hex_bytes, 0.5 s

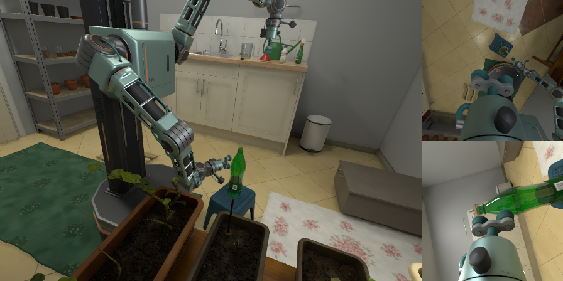R 130 565 896, 78 7 62, -4 100 -5, 40. L 274 48 1065, 0 100 0, -38 0 -93, 40. Camera 1088, 3 45 89, 100 -7 0

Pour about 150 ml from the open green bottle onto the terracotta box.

7AA89F8D28A6876841000800800800800800800000
